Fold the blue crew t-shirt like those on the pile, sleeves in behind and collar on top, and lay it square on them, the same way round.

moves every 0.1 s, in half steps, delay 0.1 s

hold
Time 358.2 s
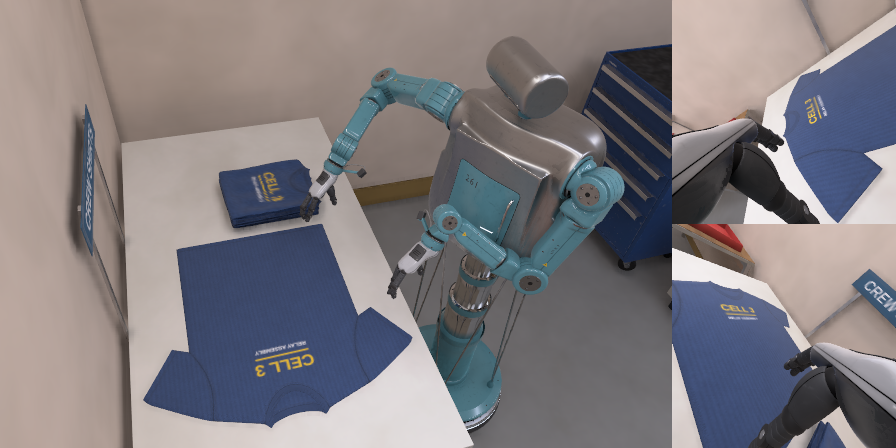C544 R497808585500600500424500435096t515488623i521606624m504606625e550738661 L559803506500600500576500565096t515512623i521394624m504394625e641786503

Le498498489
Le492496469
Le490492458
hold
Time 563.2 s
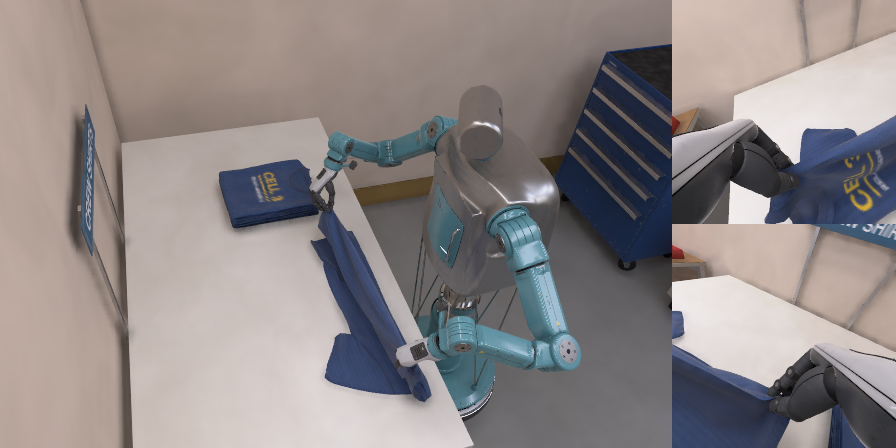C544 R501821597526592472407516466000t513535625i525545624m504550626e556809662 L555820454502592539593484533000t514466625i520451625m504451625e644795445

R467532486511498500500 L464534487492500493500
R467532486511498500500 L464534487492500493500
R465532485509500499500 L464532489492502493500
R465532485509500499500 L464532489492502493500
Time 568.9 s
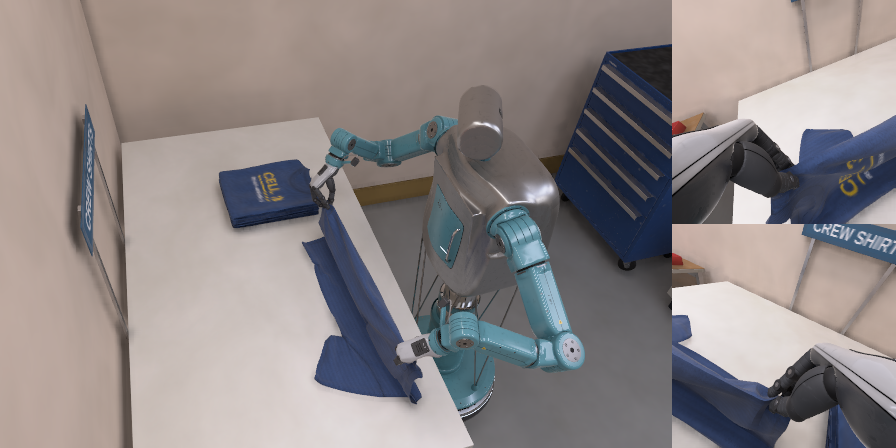C544 R504813598522591466407510465000t513535625i525545624m504550626e560809665 L557812455495592540593490535000t514466625i520451625m504451625e650795447

R536464517489500500500 L540462514508500507500
R535464515490500499500 L538462513508500507500
R531462513490502499500 L534462512509498505500
R520462509489502500500 L524462509509498505500
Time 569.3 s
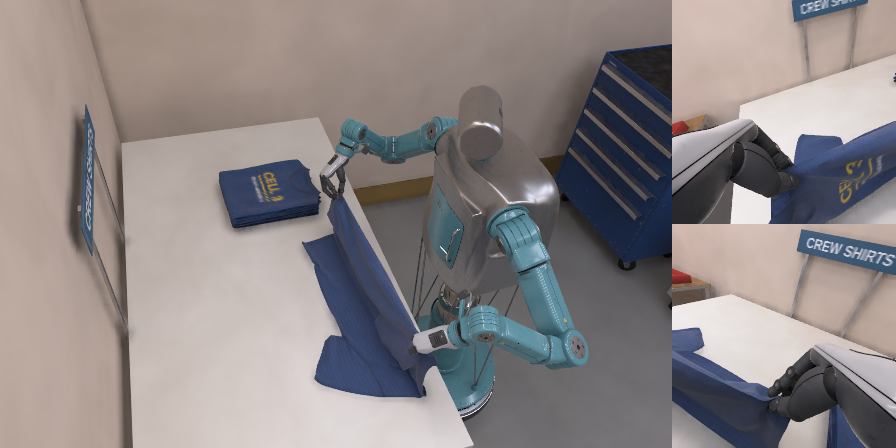C544 R512805601522589459406507465000t513535625i525545624m504550626e564808669 L565804458490589545594493535000t514466625i520451625m504451625e654799451

R509464505492500499500 L513462505507500505500
R492464497 L497462497
R479464493498500499500 L484462492
R474466491 L474466489
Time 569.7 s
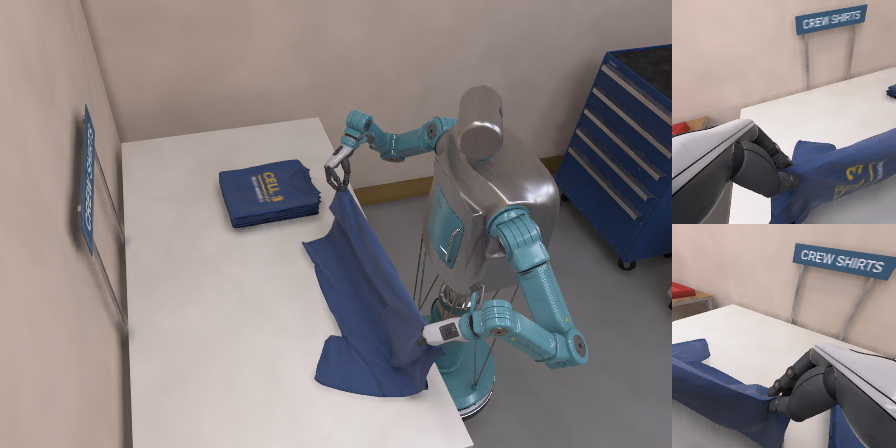C544 R513797601521587455406505465000t513535625i525545624m504550626e560806669 L567796458487587548594495535000t514465625i520451625m504451625e652796449

R474470491 L472470490
R476474491 L476474491
R479480493 L479478493
R489488496 L489488496
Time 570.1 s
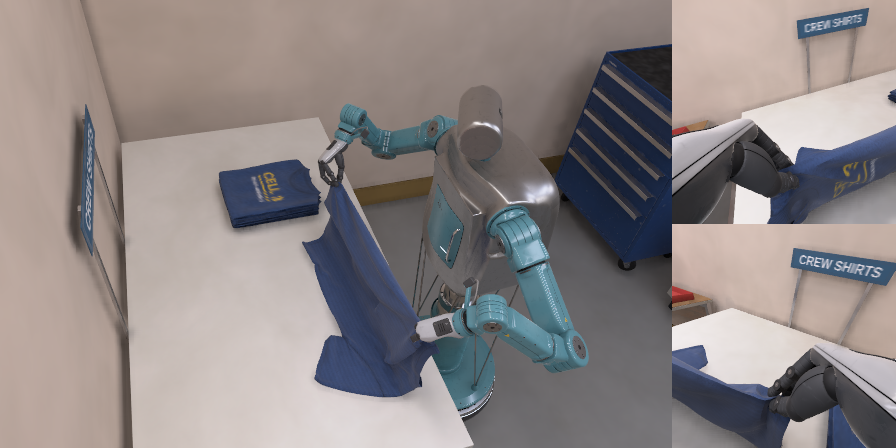C544 R507791600521587455406505466000t513535625i525545624m504550626e552802667 L562790456488587548594494535000t514465625i520451625m504451625e648789443

hold
R500500500 L500500500
hold
hold
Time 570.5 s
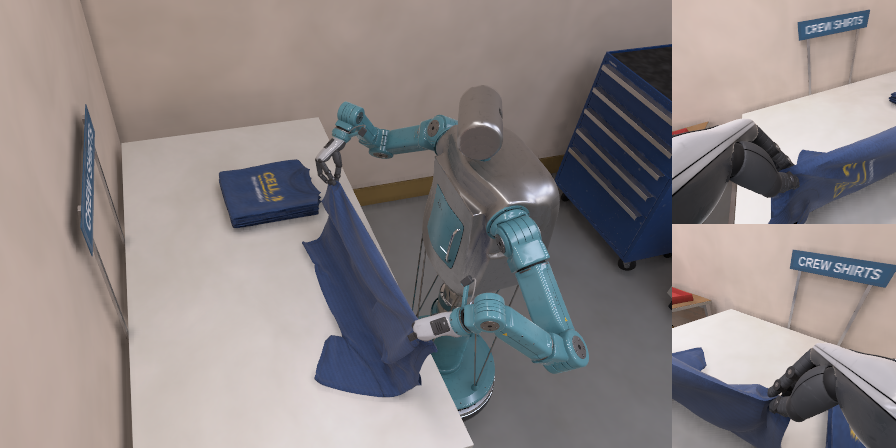C544 R506790599521586455406505466000t513535625i525545624m504550626e552801667 L561789456487587548594494535000t514465625i520451625m504451625e648789443

hold
hold
hold
hold
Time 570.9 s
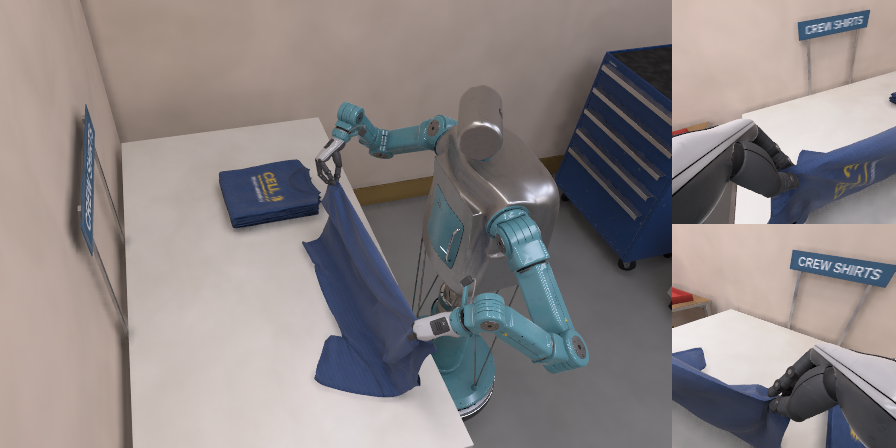C544 R506791599521586455406505466000t513535625i525545624m504550626e552801667 L561789456487587548594494535000t514465625i520451625m504451625e648789443

hold
hold
hold
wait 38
R502508501 L503506499501500503500
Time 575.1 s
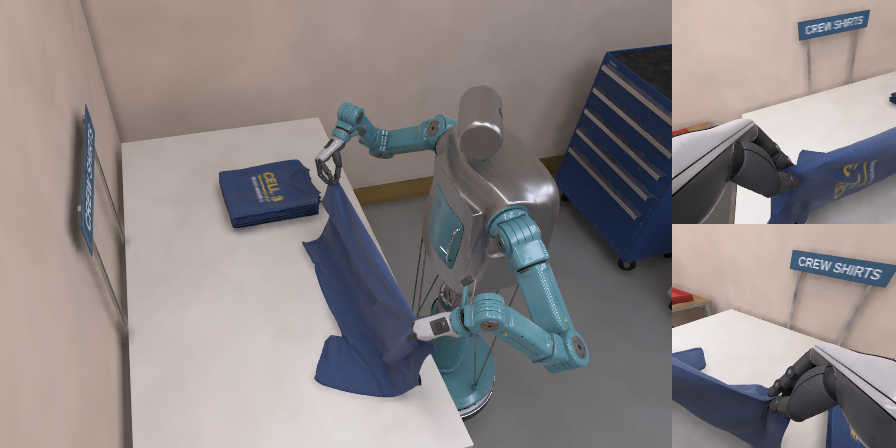C544 R506791599521586455406505466000t513535625i525545624m504550626e552801667 L561789456487587548594494535000t514465625i520451625m504451625e648789443

R501514503 L503514499
R497520501502498501500 L497522497500500500500
R491522497504498499500 L489524496499500497500
R481526493506500500500 L481526493497500497500
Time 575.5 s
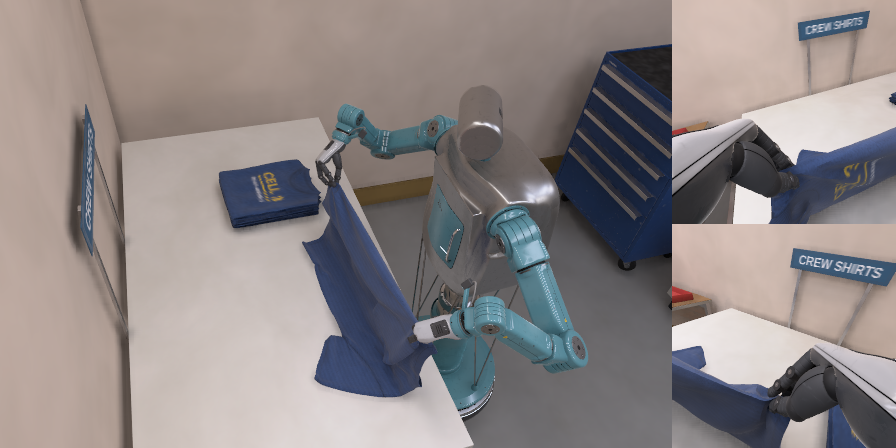C544 R506794599522587456407505465000t513535625i525545624m504550626e553803667 L560792456487587548594495535000t514465625i520451625m504451625e649791444

R476528491506500500500 L476528491495502496500
R474530491506500500500 L472528490493502495500
R472528488506500500500 L470530489493500495500
R471528487506500500500 L470530489495500496500
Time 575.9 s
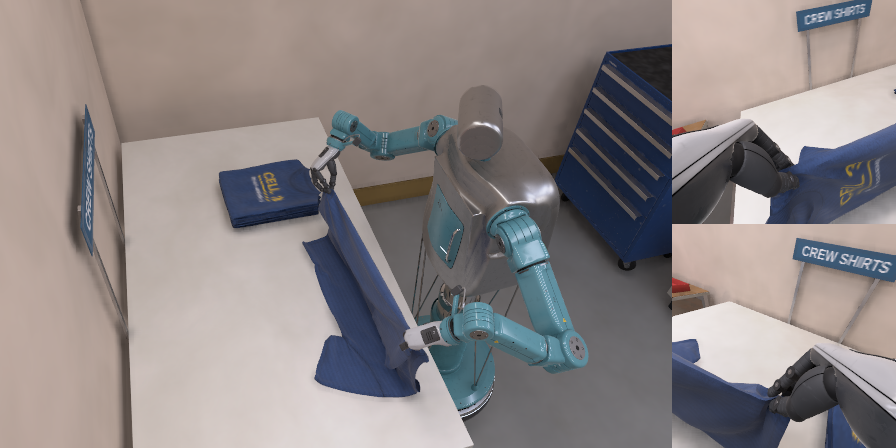C544 R501800598522589460407507465000t513535625i525545624m504550626e552803665 L555798454490589545594493534000t514466625i520451625m504451625e647787441

R471528487506500500500 L470530489495500496500
R471530487508500501500 L468530489495500496500
R471530487508498501500 L468528489495500496500
R470530489506498500500 L470528489495500496500
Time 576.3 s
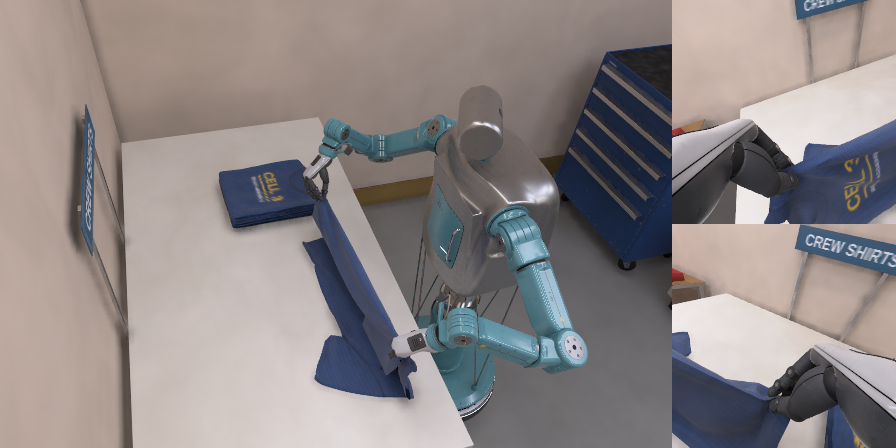C544 R495806595522591465407509465000t513535625i525545624m504550626e549803661 L549805452494590542594491534000t514466625i520451625m504451625e643782438

R470528489506500500500 L470530489494500498500
R472528488506500500500 L470530489494500498500
R471528487508500501500 L468530489495500496500
R471530487508500501500 L468530489495500496500
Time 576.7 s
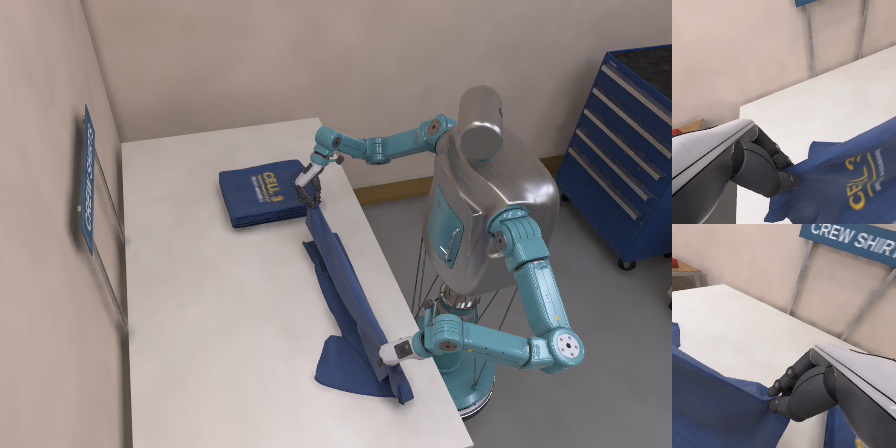C544 R489812593523592469407511465000t513535625i525545624m504550626e546803657 L543811449497592539593489534000t514466625i520451625m504451625e637779436

R470530489506500500500 L467530490495500496500
R472530490506500502500 L469530491495500496500
R472528488506500502500 L470530489493500495500
R471528487508500501500 L468530489493500495500
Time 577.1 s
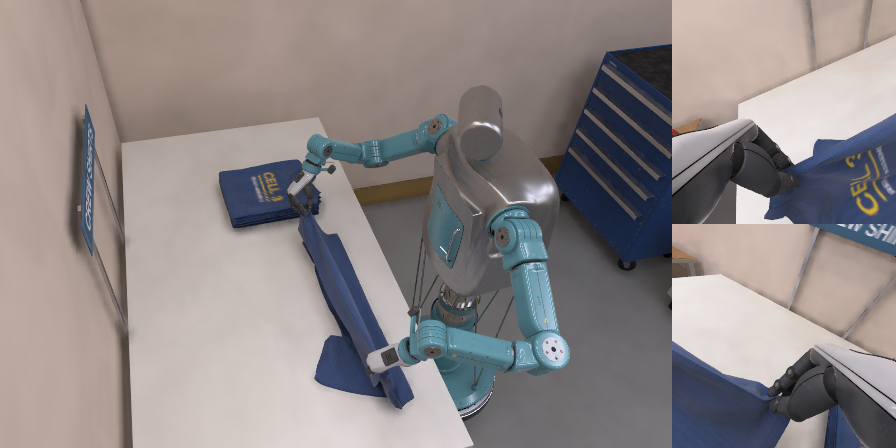C544 R483819591523594474407513465000t513535625i525545624m504550626e543804653 L536817447500594535593487534000t514466625i520451625m504451625e629784437

R469528487508500501500 L467528490493502495500
R469528487508498501500 L467528490493502495500
R469526487508498501500 L467528490493500495500
R469524487509498503500 L465526490492500497500
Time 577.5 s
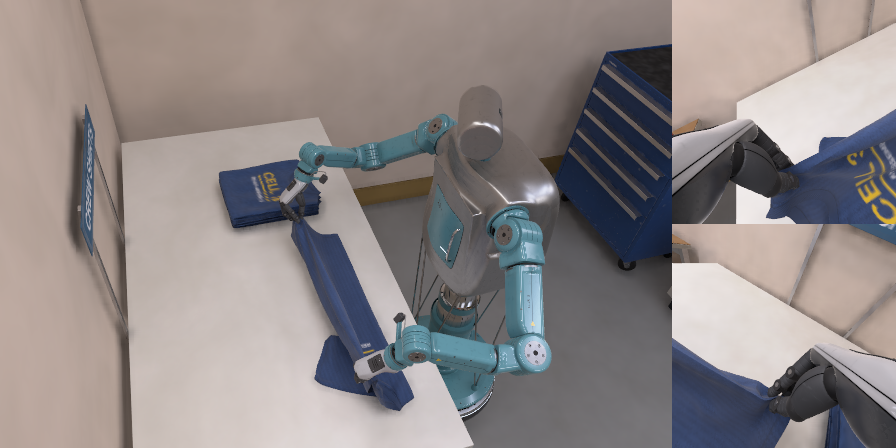C544 R476825588523595480407515465000t513535625i525545624m504550626e540802647 L529824444504595531593485534000t514466625i520451625m504451625e620789440

R469526487509498503500 L466526488491502497500
R469526487510500501500 L466526488491502495500
R469526487510500501500 L466526488491502495500
R469526487509498503500 L465526490491500495500
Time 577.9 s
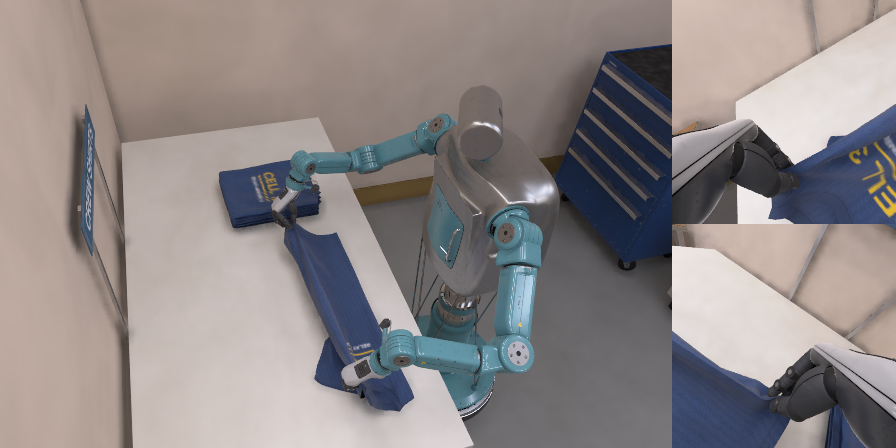C544 R470830585522597487408517466000t513535625i525545624m504550626e536801641 L522829442507596526593484534000t514466625i520451625m504451625e612792443

R469526487509498503500 L467528490491500495500
R471528487508500503500 L469530491492502497500
R472530488508500503500 L470530489492502497500
R474532489507498505500 L472532490492502497500
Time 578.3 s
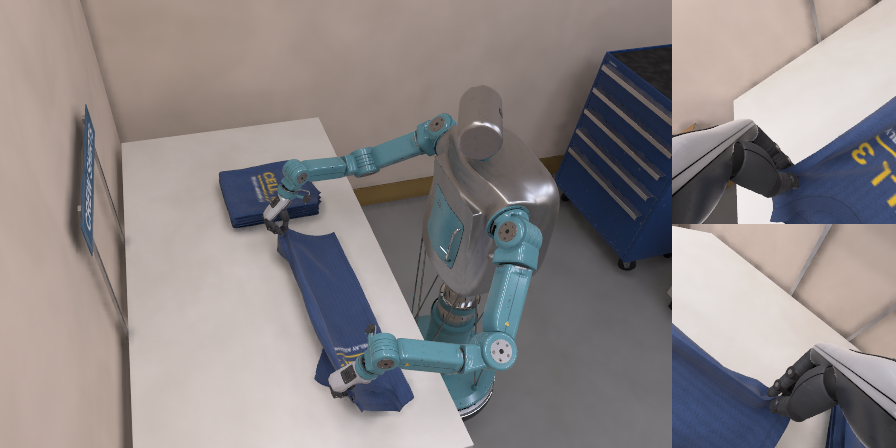C544 R463836583521598493408517466000t513535625i525545624m504550626e533799635 L516836440511597520593483534000t514466625i520451625m504451625e604794446

R474532491505498504500 L474532491492500497500
R476534489505500504500 L473534492492500499500
R476534489504500506500 L473536492492500499500
R478536490506498506500 L476536491494502498500
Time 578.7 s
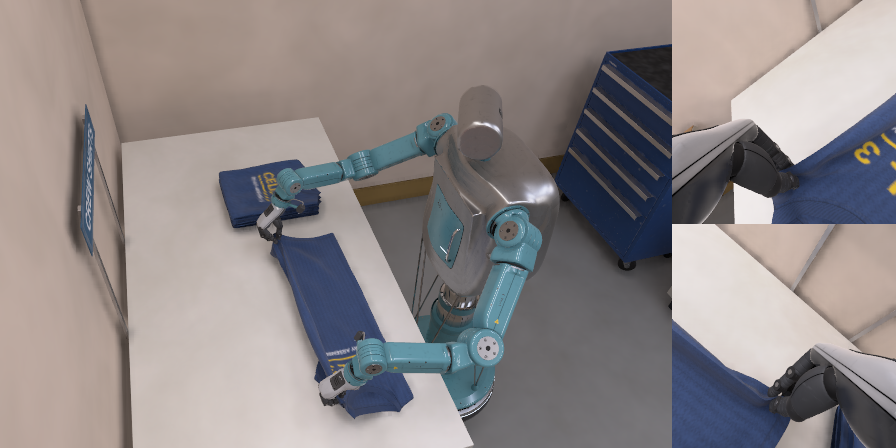C544 R458843581519598497408517466000t513535625i525545624m504550626e532798629 L510843438513598515592483534000t514466625i520451625m504451625e597795450

R477534492507498505500 L476534491494502498500
R476532491505500504500 L475534493492502497500
R478532490505500504500 L475534493492500499500
R480530491505500504500 L477530494494500500500
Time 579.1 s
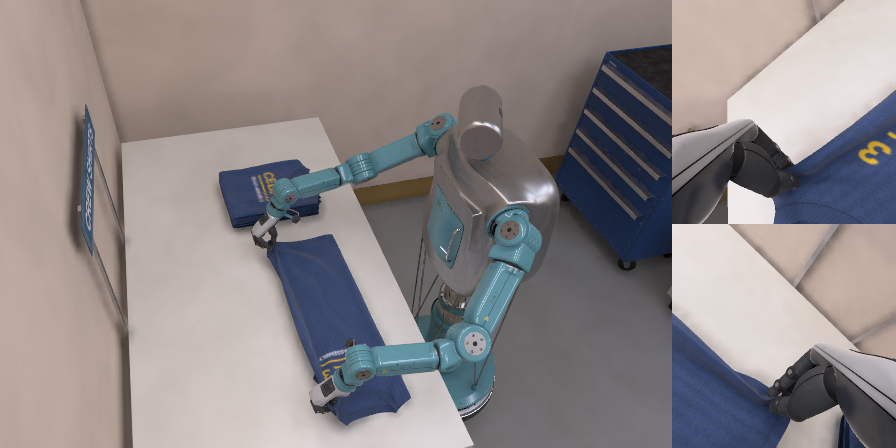C544 R453850579516599501407515466000t513535625i525545624m504550626e530796622 L505850436515598510592482534000t514466625i520451625m504451625e590795454

R481528493505498504500 L479528493494502498500
R483522494 L483522494
R487518495503500503500 L487518495496500499500
R492510497 L492510497
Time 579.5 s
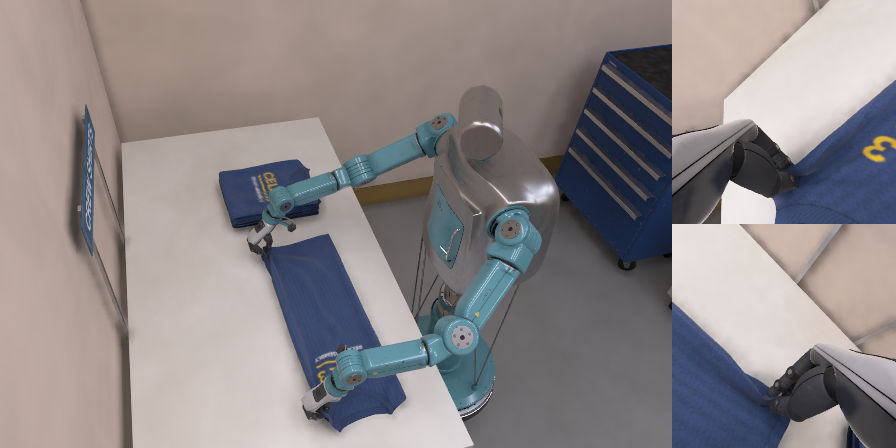C544 R449856578514599504407515465000t513535625i525545624m504550626e529792614 L501855434516598507592482534000t514466625i520451625m504451625e584795458

hold
hold
hold
hold
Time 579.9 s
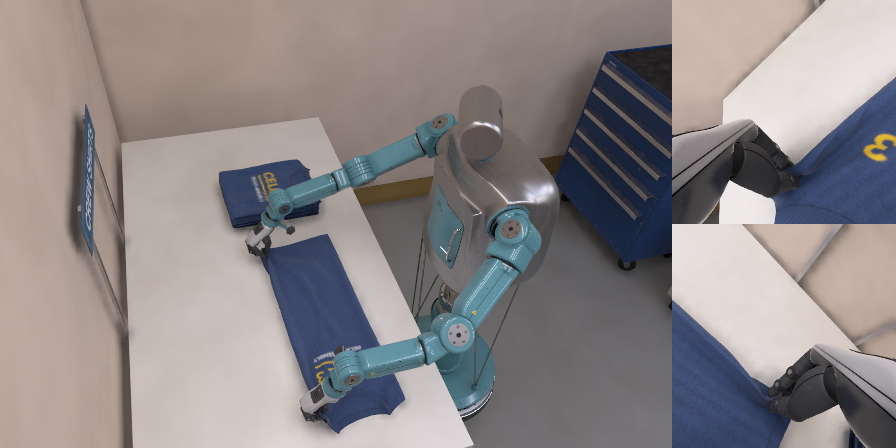C544 R449857578513599505407514466000t513535625i525545624m504550626e529791614 L500856434516598506592483534000t514466625i520451625m504451625e584795459

hold
hold
R496500499t504522492i495492496m500494496 L498500499t503477492i500513494m501506497
R494500498499500502500t503513495i496499499m500501498 L494500498t503486495i501503498m501498499
R495498496t502497499i498514502m500515501 L492500497t502502498i502488501m500485501
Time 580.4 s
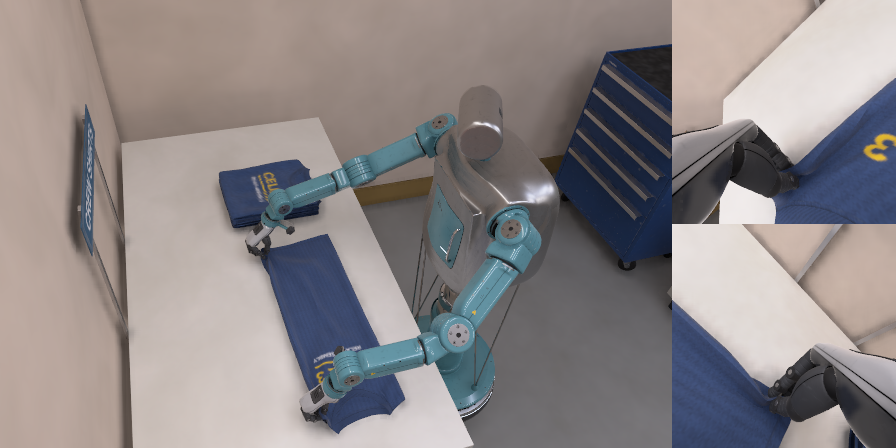C544 R448857577513599505407514466000t512535625i524546624m503551625e528791613 L500856434516598506592483534000t514466625i519451625m504450626e583794459

R496500499t503487499i498525501m501519500 L492500497t502512499i502478500m500480501
R494498498t503484500i498524500m501515499 L492498497t501516500i501479500m500485500
R495500496499500502500t501488500m500511499 L492500497t500512500m500489499
R495498496t500495500i499506500m500505500 L492500497t500505500i500495500
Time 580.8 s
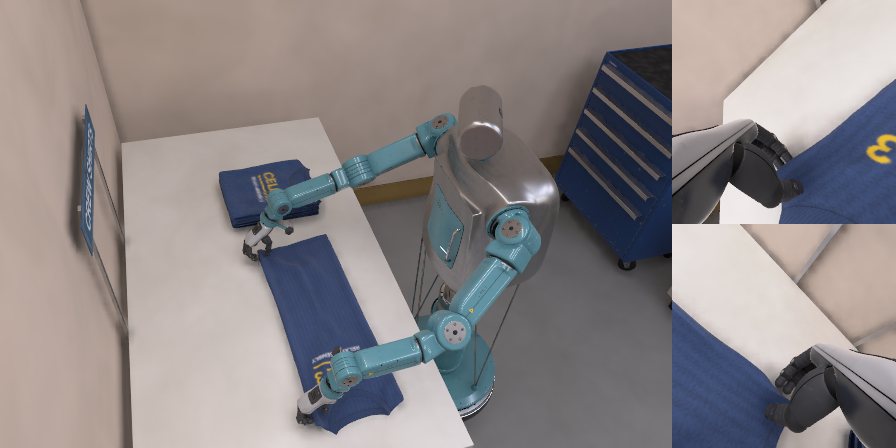C544 R447856577512599505407513465033t516522624i521572625m504570625e528789611 L498856433516598507592483534033t515478624i521428626m504431626e581793460

R494500498t500499500i500501500 L494500498t500501500
L496498499m500499500
hold
hold
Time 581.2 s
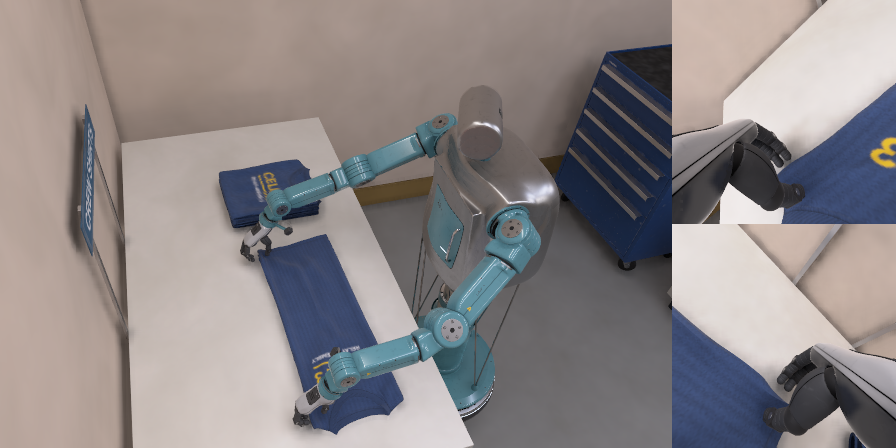C544 R446856577512599504407512466036t516521624i521573625m504572625e527788610 L498856433516598506592483534037t515479624i521427626m504427625e579792461

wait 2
R502480501499500502500 L500482500499500502500
R504462501 L500464500
R505454504499500502500 L502454501497500501500
R505454504499500502500 L502454501499500502500
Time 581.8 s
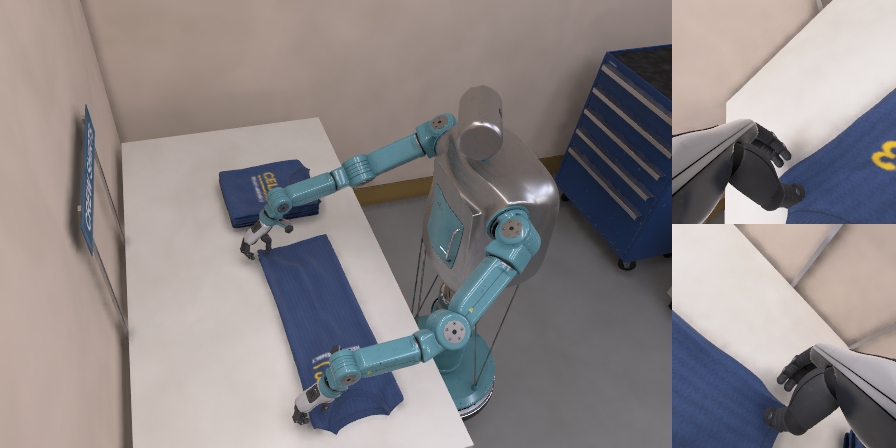C544 R447851577510599504407511465036t516521624i521573625m504572625e528791616 L497851433515599506593484534037t515479624i521427626m504427625e582792458

R504452501 L500454500499500502500
R504452501499500502500 L500454500499500502500
R504454501497500501500 L499452502499500502500
R503458503497500501500 L502456501499500502500
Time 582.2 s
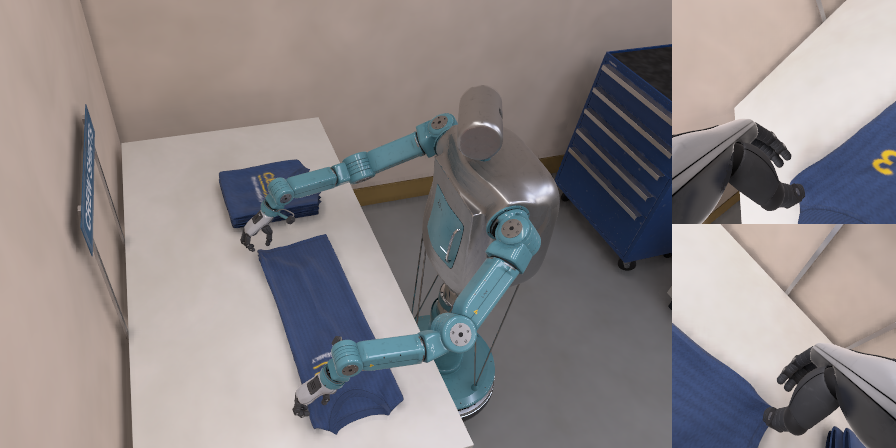C544 R447841577508600504407509465036t516521624i521573625m504572625e528792621 L498842433514599505593485534037t515479624i521427626m504427625e584790455

R502472501 L500472500
hold
hold
hold
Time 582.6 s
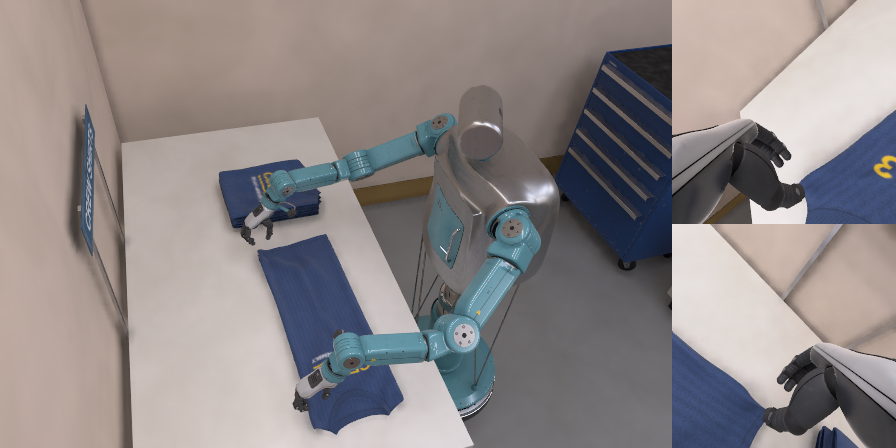C544 R448837577508600503407509465036t516521624i521573625m504572625e528792622 L498837433513599505593486534037t515479624i521427626m504427625e584789454

hold
Re497492509
Re491482518
Re487474523
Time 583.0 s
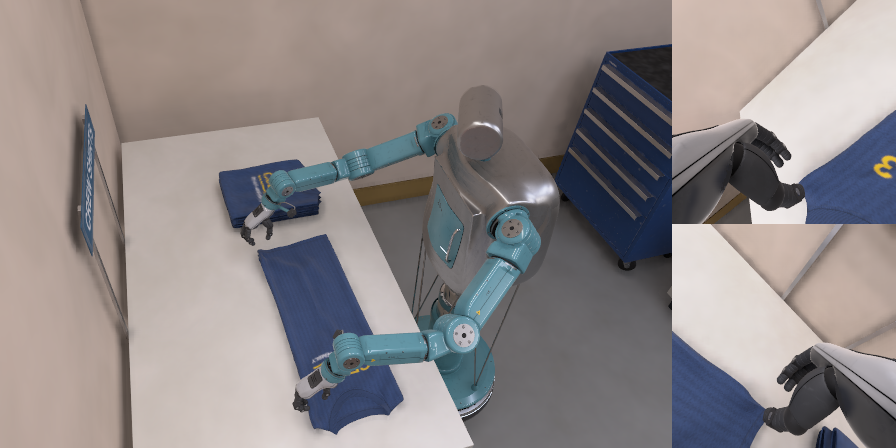C544 R448837577508600503407509465036t516521624i521573625m504572625e527790624 L498837433513599505593486534037t515479624i521427626m504427625e584789454

Re487470523
Re488470521
Re489468519
R500500500e488466515
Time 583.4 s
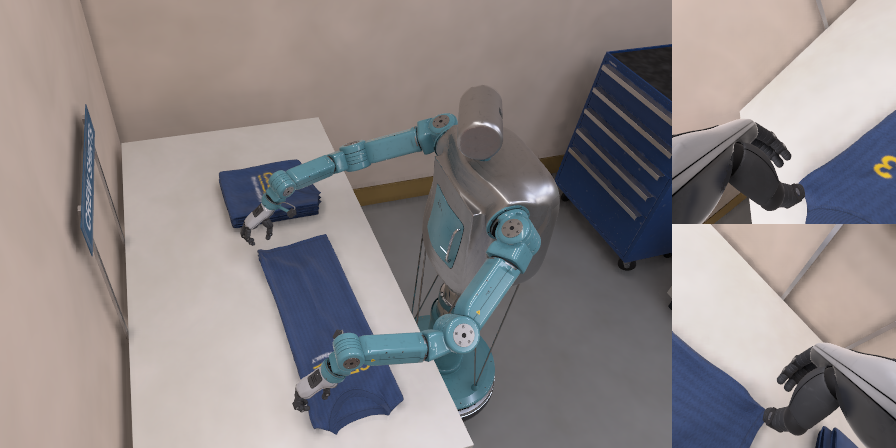C544 R448837577508600503407509465036t516521624i521573625m504572625e524784628 L498837433513599505593486534037t515479624i521427626m504427625e584789455

Re489466513
Re490466509
Re491464507
Re492464506
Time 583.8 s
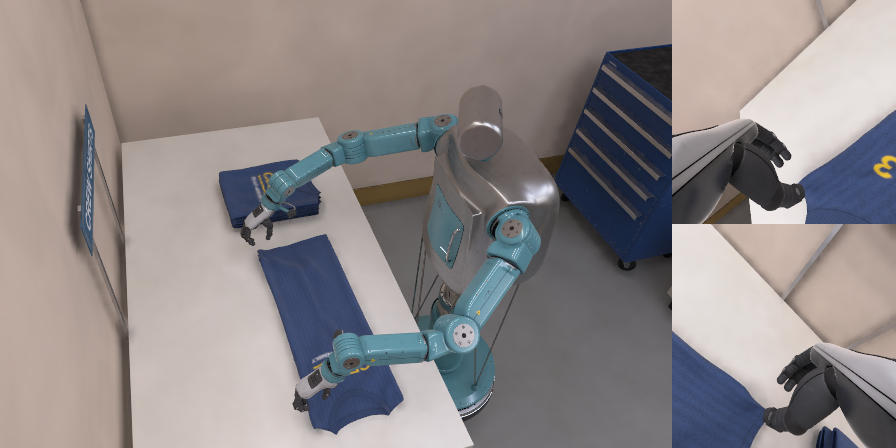C544 R448837577508600503407509465036t516521624i521573625m504572625e522776630 L498837433513599505593486534037t515479624i521427626m504427625e584789454

Re491464501
Re492464497
R508500496500502500500t500494500i500506500m500506500 L499500508500504500500t500506500i500494500m500494500
R523500489499508502500t500488500i500511500m500512500e498480512 L498500525499508502500t500511500i500489500m500489500
